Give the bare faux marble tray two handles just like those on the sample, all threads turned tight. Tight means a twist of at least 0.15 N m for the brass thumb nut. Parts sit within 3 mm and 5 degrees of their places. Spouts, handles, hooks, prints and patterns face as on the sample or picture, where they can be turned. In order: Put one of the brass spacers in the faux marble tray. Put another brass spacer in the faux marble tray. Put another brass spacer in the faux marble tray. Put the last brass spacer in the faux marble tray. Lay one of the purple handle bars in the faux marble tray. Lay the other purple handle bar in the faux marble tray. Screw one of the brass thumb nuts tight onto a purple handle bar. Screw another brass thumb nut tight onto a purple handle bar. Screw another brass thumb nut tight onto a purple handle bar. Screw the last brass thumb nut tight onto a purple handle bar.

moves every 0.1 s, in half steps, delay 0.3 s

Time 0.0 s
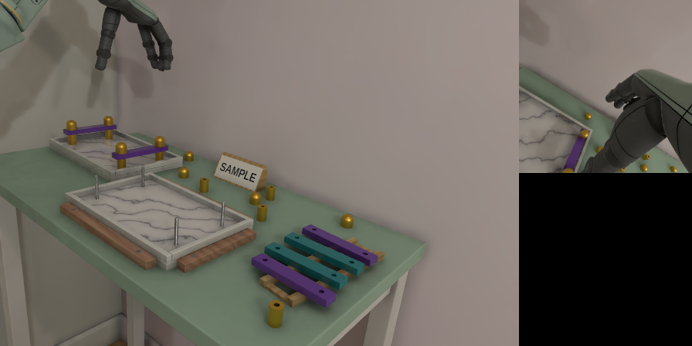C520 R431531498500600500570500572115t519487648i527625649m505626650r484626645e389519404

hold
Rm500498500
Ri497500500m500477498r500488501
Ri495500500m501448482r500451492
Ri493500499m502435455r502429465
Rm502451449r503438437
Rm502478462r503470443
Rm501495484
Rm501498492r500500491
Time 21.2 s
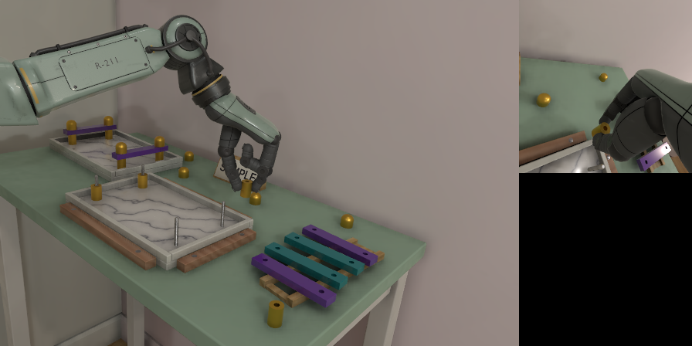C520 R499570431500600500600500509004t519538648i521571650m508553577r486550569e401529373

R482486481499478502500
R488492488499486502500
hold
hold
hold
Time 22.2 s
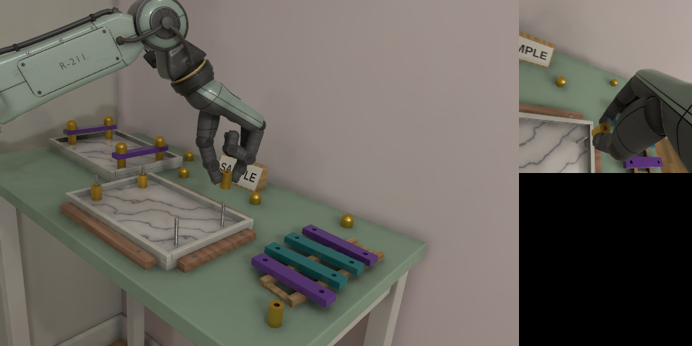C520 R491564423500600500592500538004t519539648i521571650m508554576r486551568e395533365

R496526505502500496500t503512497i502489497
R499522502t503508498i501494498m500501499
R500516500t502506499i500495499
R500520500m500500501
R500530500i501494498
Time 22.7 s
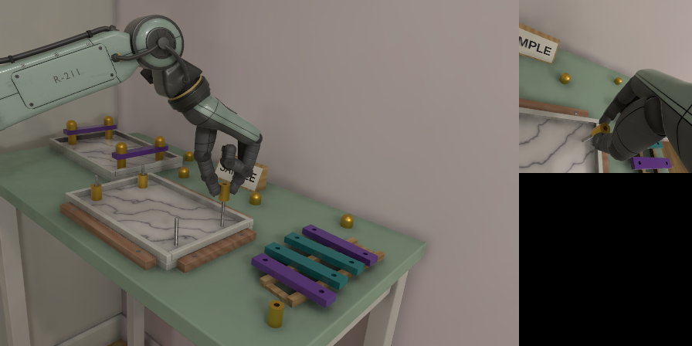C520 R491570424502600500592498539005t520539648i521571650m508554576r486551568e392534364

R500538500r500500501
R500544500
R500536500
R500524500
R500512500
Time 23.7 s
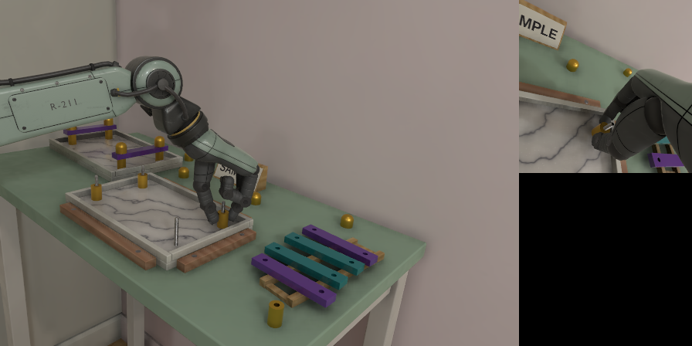C520 R491583424502600501592498539005t521538649i521572650m508554577r486551568e391534363

R500502500t500499500i500501500
hold
Rt500499500i500501500
Rt500499500i500501500
R500496500t500497500i499503500
R500482500t500493500i499507500m500500502r500499503
R502466496t500491500i499510500m500501505r500499506
R507448479t500492500i499510500m500499508r500499506
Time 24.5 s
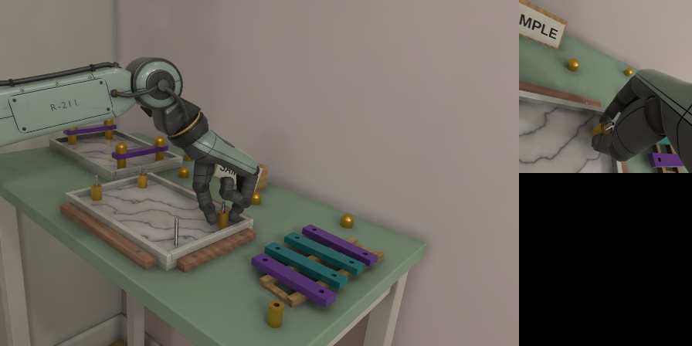C520 R491583424502600500592498539008t520536649i521574650m508554577r486551568e390534363

R514442458m500499504r500499506
R526460433499500502500t499498500m500497506r500498505
R532488414m500499505r500498504
R536504406r500499503
R536510405
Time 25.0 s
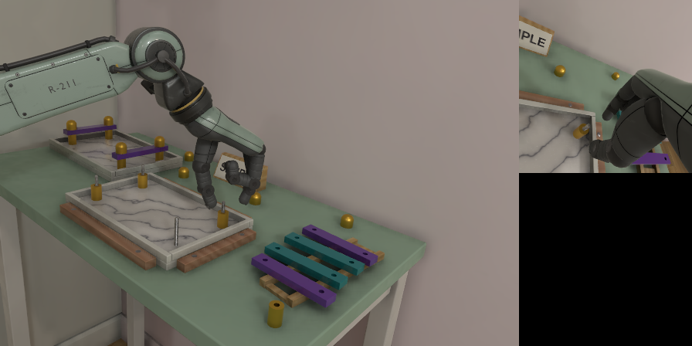C520 R493572417503600501592497539024t520527649i520586650m508553584r486550576e391534362

R536510406499502502500m499501502
R535510408
R536512406
R534512406
R533510412497500501500
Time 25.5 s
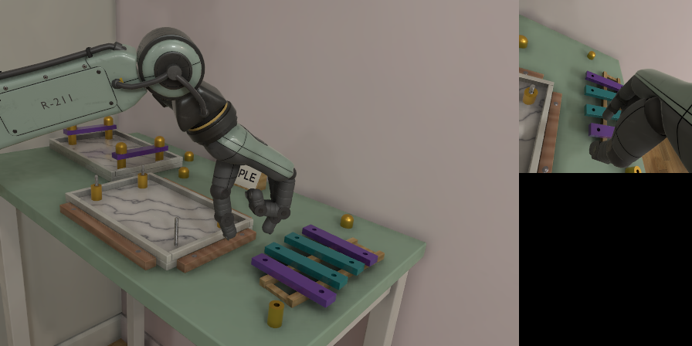C520 R503573391501600501592499539024t519526649i520586650m508552589r486548580e394534356

R528510423
R519518447
R510522474
R504514491
R501504498
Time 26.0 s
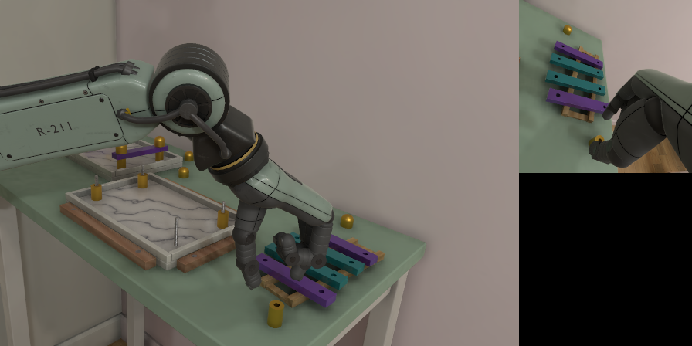C520 R511576368500600500592500539024t519526649i520587650m508552590r486548580e400533351

hold
hold
R498516499t500502500i500498500
R498530499t500506500i500494500
R498532499t500509500i500491500
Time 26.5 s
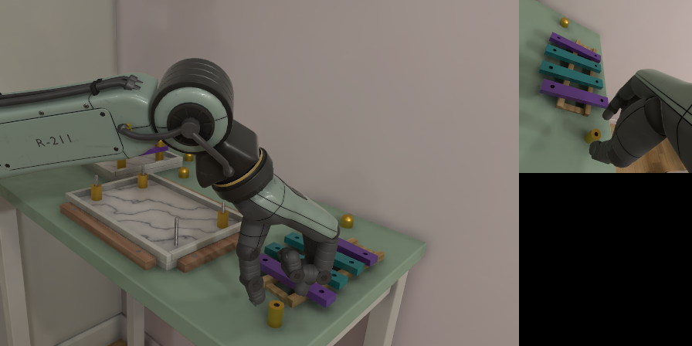C520 R512579365500600500592500539024t519526649i520587650m508552590r486548580e401532350

R498524499t500511500i501489500
R498514499t500511500i501489500
Rt500502499i500496499m500500499
Rt501507498i501492498m500500497r500500498
Rt501512496i502487496m500500496r500500496
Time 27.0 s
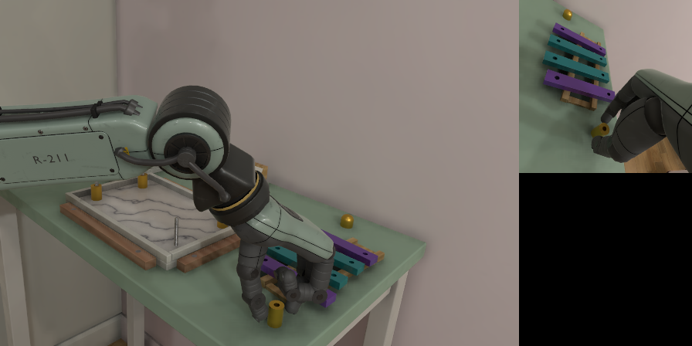C520 R512586365500600500592500539010t519536649i521577650m508553590r486548580e400533350

Rt501515496i502486496m500500496
R500498500m500500496r500500496
R497484503t502515496i502487496m500500496r500500497
R491470511t503514496m500500496r500500497
R473462530500498500500m500500496r500501497
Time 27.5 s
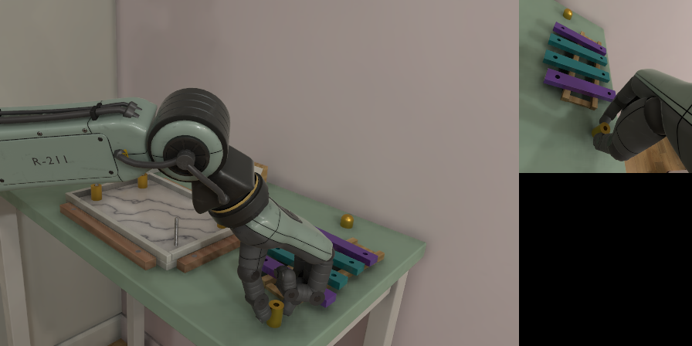C520 R512586365500600500592500539004t518539648i521572650m508553586r486548576e400533350

R455460546500496500500
R441462557500496500500m500500497r500501497
R434468564502496501500t503514496m500500497r500501497
R432472568501494503500
R435472567499494502500m500501497r500501498
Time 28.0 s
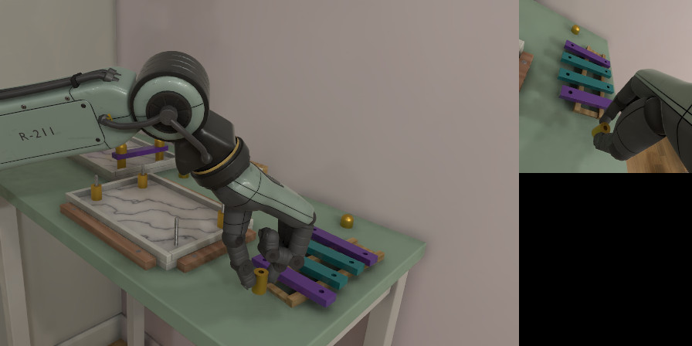C520 R505577373501600499592499540004t519540648i521572650m508553580r486549572e395534351

R435472567500494500500
R432474568502494501500t503514496r500502499
R436474563501494503500
R444476556
R460482541501496503500
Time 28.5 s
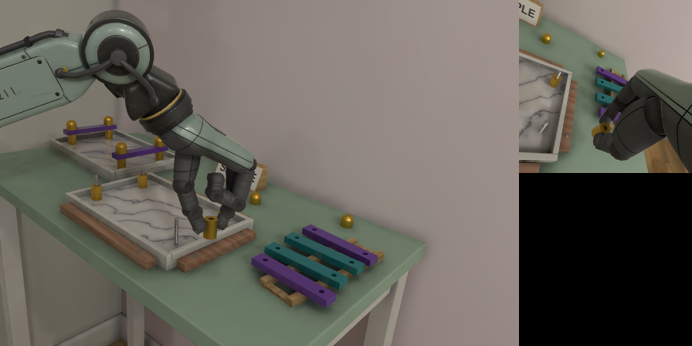C520 R486569391501600499589499545004t519540648i521572650m508554576r486551568e382536353

R475490526
R489494515502498501500
hold
R500500500
hold
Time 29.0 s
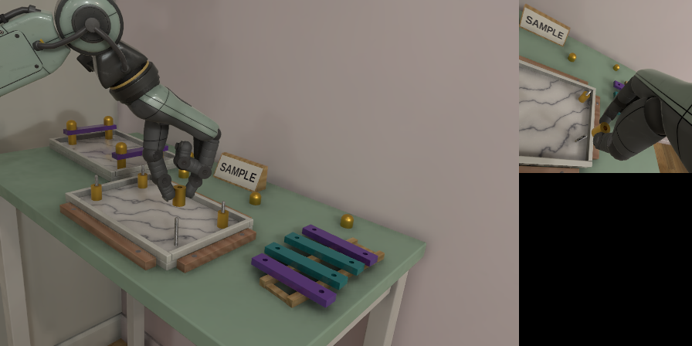C520 R474564403500600499588500548004t519540648i521572650m508554576r486552568e376537353

R500502500
R497516501501500498500
R495530502502500496500
R495530502
R497524503499500497500
R499522502
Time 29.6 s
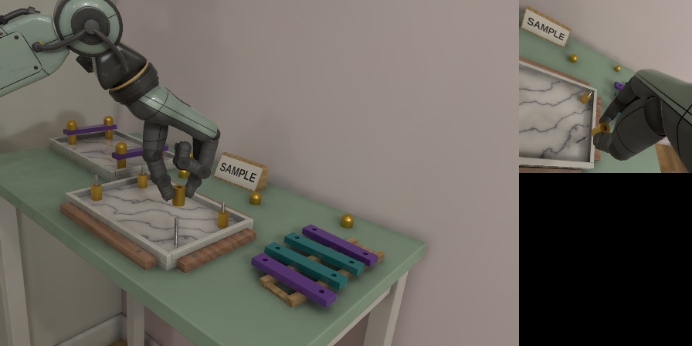C520 R474565403501600500588499548004t519540648i521572650m508554576r486552568e375537352

R500526500501500498500
R500538500
R500548500
R500544500
R500532500
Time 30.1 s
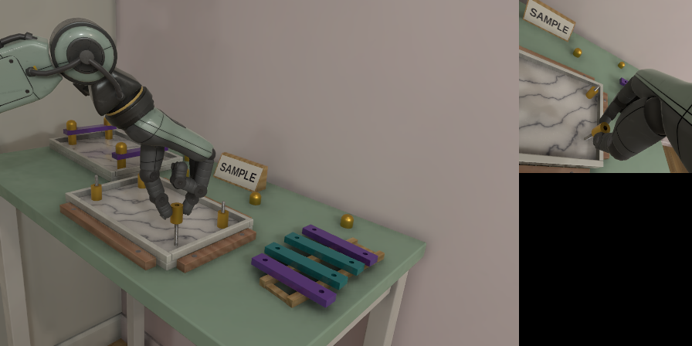C520 R474573404503600500588498548004t519540648i521572650m508554576r486552568e372537351

R500516500
hold
R498500499
hold
Rt503511497i501490497
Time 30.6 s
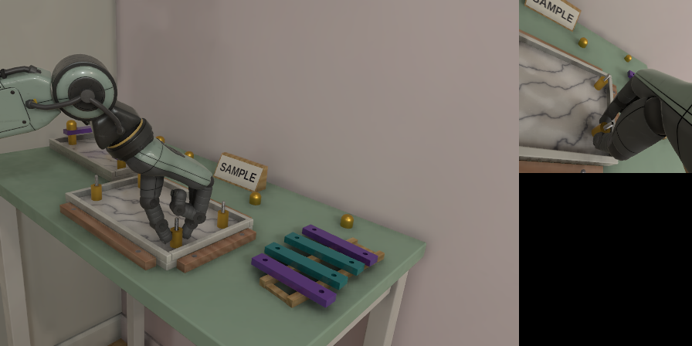C520 R474583404503600501588497548004t519540648i521572650m508554576r486552568e370537350

Rt501504499i500497499
R500502500t500499500i500501500
hold
Rt500499500
Rt500499500i500501500
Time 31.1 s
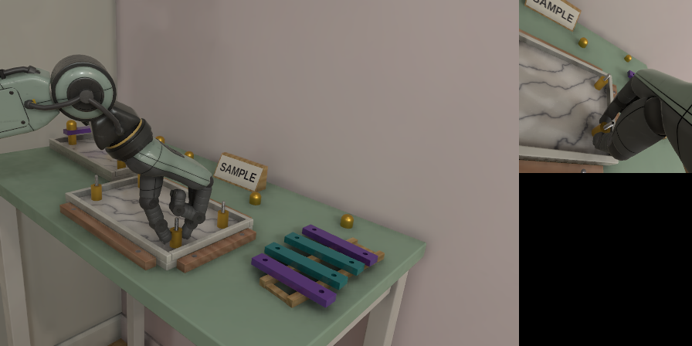C520 R473583404503600501588497548005t519539648i521572650m508554576r486552568e370537350

R500498500t500497500i500503500
R500482500t500492500i499508500m500499503r500498503
R500464500t500489500i498510500m500499504r500497507
R500444500t500488500i498511500m500499509r500497508
R500432500t500489500i499511500m500500505r500498508
R502440501t501489500i500511500m500500503
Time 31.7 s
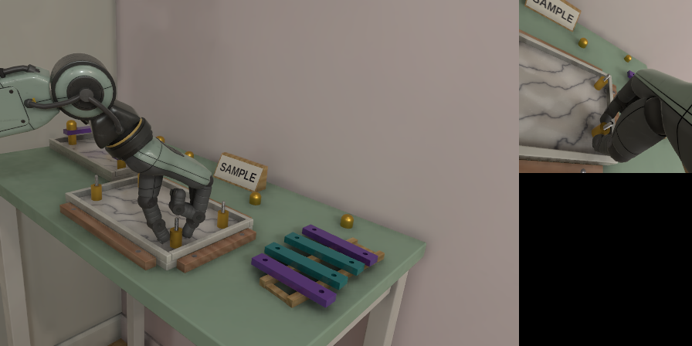C520 R473581404503600501588497548011t519535648i521577650m508554576r486552568e370537350

R502460501m500500503r500500503
R500480500t500495500m500499506r500500502
hold
hold
hold
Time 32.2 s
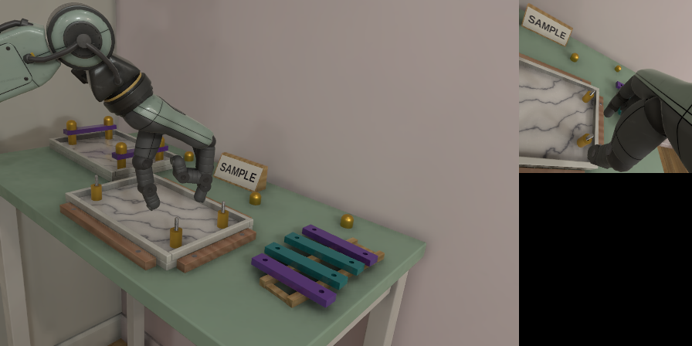C520 R474567404503600501588497548036t520518648i520594650m508553584r486548578e373537351

Ri500502500
Rt500493501i499509501
Rt500483502i499520501
Rt500477500i500524499
Rt500478498i501520497
hold
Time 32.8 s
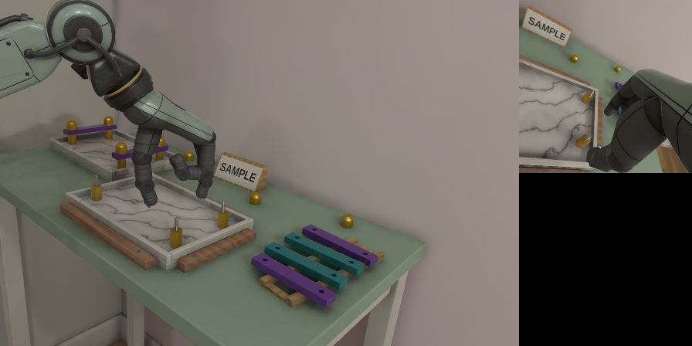C520 R474566404503600501588497548041t519515649i519598650m508552589r486548580e373537352

hold
hold
hold
R514506493500498500500t500507501i500497501
R533512486499494502500t500510501i500493501
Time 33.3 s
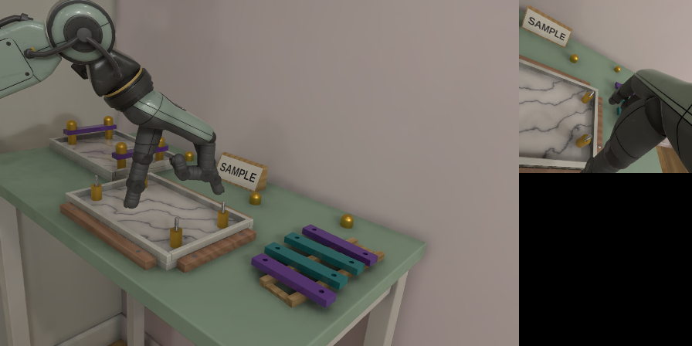C520 R474566404503600501588497548082t519488648i520625648m508552589r486548580e373537352

R556518477499488502500t500512501i500490502
R575524470499486502500t500511500i500490501
R586528464500484500500t500511500i500490500
R589530463500482500500t500510500i500490500
R590530462500482500500t501509496i500490500
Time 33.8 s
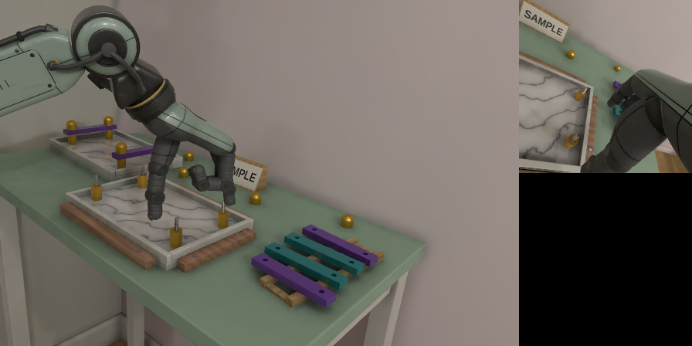C520 R482569400502600500584498554066t519499649i520616650m508552589r486548580e379537353

R589528463500482500500t501511489i500490494
R586528464498484499500t501510485i500490489
R578526467498486499500t501507487i501491485
R557518475500488500500t501504490i502492485
R535510485500492500500t501504494i501497492
